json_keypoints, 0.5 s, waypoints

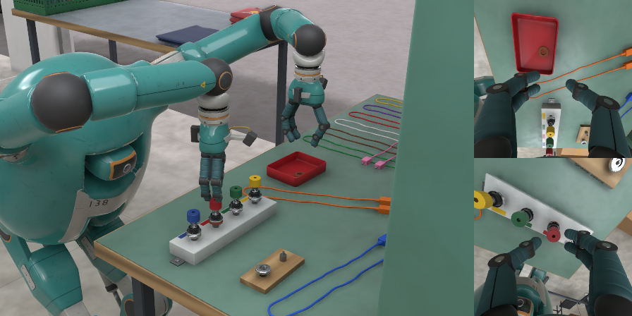R 435 32 119, 1 0 -100, 52 -85 0, 36, tips 0 -27 145, 12 26 147, -12 26 146. L 427 349 126, 0 0 -100, 100 2 0, 40, tips 0 29 145, 12 -28 146, -12 -28 146. Base. Camera 1192 -771 704, -60 68 -42, 75 66 0
{"right": {"points": [434.2, 31.2, 239.0, 420.4, 55.5, 119.0, 449.4, 8.1, 118.9], "thumb": [0.0, -26.9, 145.3], "index": [11.5, 25.8, 146.8], "middle": [-11.5, 25.8, 146.4]}, "left": {"points": [426.5, 349.4, 246.0, 456.7, 349.6, 126.1, 396.9, 348.7, 125.9], "thumb": [0.0, 28.9, 145.1], "index": [11.5, -28.0, 146.4], "middle": [-11.5, -28.1, 146.3]}, "base": [0.0, 0.0, 0.000]}

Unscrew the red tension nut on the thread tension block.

{"right": {"points": [435.0, 31.4, 214.9, 431.5, 58.9, 95.1, 439.1, 5.7, 94.8], "thumb": [0.0, -26.7, 145.3], "index": [11.5, 25.4, 146.8], "middle": [-11.5, 24.8, 146.4]}, "left": {"points": [426.5, 349.3, 246.1, 456.8, 349.5, 126.2, 396.9, 348.6, 126.0], "thumb": [0.0, 28.6, 145.0], "index": [11.5, -27.3, 146.3], "middle": [-11.5, -27.4, 146.2]}, "base": [-0.2, 0.1, 0.000]}
